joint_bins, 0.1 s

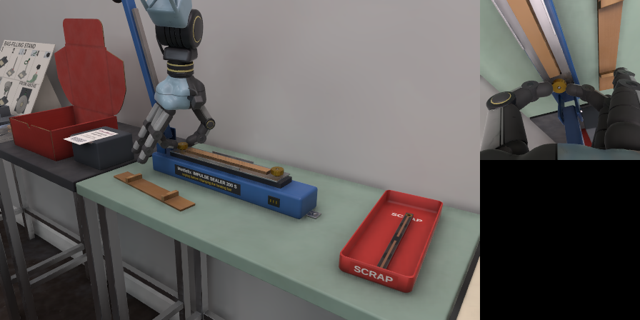R joints 71 56 53 108 126 -45 47, 613 -321 73, 6 8 -99, -80 61 0, 22, tips 0 -25 158, 30 105 172, 0 20 160, -30 103 173. Torso joints 531. Base. Camera -168 -847 382, 85 40 -35, 43 -90 0

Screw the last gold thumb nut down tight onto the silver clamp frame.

130 126 130 128 130 126 126 37 128 128 128 128 126 129 128 128 128 128 126 129 128 128 128 128
